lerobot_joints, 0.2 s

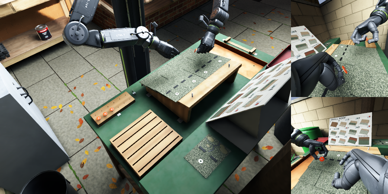R joints 26 57 -83 128 -22 -36 128, 343 -51 1010, 4 73 -68, 100 -2 3, 14, tips 14 21 90, 14 58 92, 6 36 62, -8 34 55, -17 33 50. L joints 38 46 -73 102 86 -31 -11, 405 53 978, -26 -38 -89, -63 76 -14, 0, tips 15 -32 90, 16 -43 91, 5 -37 54, -9 -35 49, -18 -34 44. Torso joints 925. Base. Camera 899 -661 1625, -53 37 -76, 64 76 -8
{"right_j1.pos": 26.2, "right_j2.pos": 56.8, "right_j3.pos": -83.2, "right_j4.pos": 127.9, "right_j5.pos": -22.2, "right_j6.pos": -36.2, "right_j7.pos": 128.4, "right_grip.pos": 17, "right_thumb_x.pos": 14.3, "right_thumb_y.pos": 21.0, "right_thumb_z.pos": 90.2, "right_index_x.pos": 14.1, "right_index_y.pos": 58.0, "right_index_z.pos": 91.8, "right_middle_x.pos": 5.5, "right_middle_y.pos": 36.5, "right_middle_z.pos": 62.0, "right_ring_x.pos": -8.0, "right_ring_y.pos": 34.0, "right_ring_z.pos": 55.3, "right_little_x.pos": -17.5, "right_little_y.pos": 33.0, "right_little_z.pos": 49.6, "left_j1.pos": 38.1, "left_j2.pos": 46.5, "left_j3.pos": -73.2, "left_j4.pos": 101.7, "left_j5.pos": 85.9, "left_j6.pos": -31.1, "left_j7.pos": -11.1, "left_grip.pos": 0, "left_thumb_x.pos": 14.7, "left_thumb_y.pos": -32.2, "left_thumb_z.pos": 90.0, "left_index_x.pos": 16.0, "left_index_y.pos": -42.5, "left_index_z.pos": 91.5, "left_middle_x.pos": 5.4, "left_middle_y.pos": -36.8, "left_middle_z.pos": 54.4, "left_ring_x.pos": -8.9, "left_ring_y.pos": -35.1, "left_ring_z.pos": 48.8, "left_little_x.pos": -18.3, "left_little_y.pos": -34.5, "left_little_z.pos": 44.2, "t1.pos": 924.7, "forward.pos": 0.0, "left.pos": 0.0, "turn_left.pos": 0.0}

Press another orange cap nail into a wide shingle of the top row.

{"right_j1.pos": 26.2, "right_j2.pos": 56.8, "right_j3.pos": -83.2, "right_j4.pos": 128.0, "right_j5.pos": -22.2, "right_j6.pos": -36.2, "right_j7.pos": 128.4, "right_grip.pos": 17, "right_thumb_x.pos": 13.4, "right_thumb_y.pos": 20.6, "right_thumb_z.pos": 91.1, "right_index_x.pos": 13.8, "right_index_y.pos": 58.0, "right_index_z.pos": 91.7, "right_middle_x.pos": 5.5, "right_middle_y.pos": 36.5, "right_middle_z.pos": 62.1, "right_ring_x.pos": -8.0, "right_ring_y.pos": 34.0, "right_ring_z.pos": 55.3, "right_little_x.pos": -17.3, "right_little_y.pos": 33.0, "right_little_z.pos": 49.7, "left_j1.pos": 32.5, "left_j2.pos": 46.8, "left_j3.pos": -71.5, "left_j4.pos": 107.0, "left_j5.pos": 67.9, "left_j6.pos": -25.4, "left_j7.pos": 13.1, "left_grip.pos": 0, "left_thumb_x.pos": 15.3, "left_thumb_y.pos": -35.9, "left_thumb_z.pos": 88.2, "left_index_x.pos": 16.7, "left_index_y.pos": -39.0, "left_index_z.pos": 89.4, "left_middle_x.pos": 5.4, "left_middle_y.pos": -36.8, "left_middle_z.pos": 54.3, "left_ring_x.pos": -8.5, "left_ring_y.pos": -34.8, "left_ring_z.pos": 49.1, "left_little_x.pos": -18.0, "left_little_y.pos": -34.5, "left_little_z.pos": 44.1, "t1.pos": 924.7, "forward.pos": -0.1, "left.pos": -0.1, "turn_left.pos": 0.0}
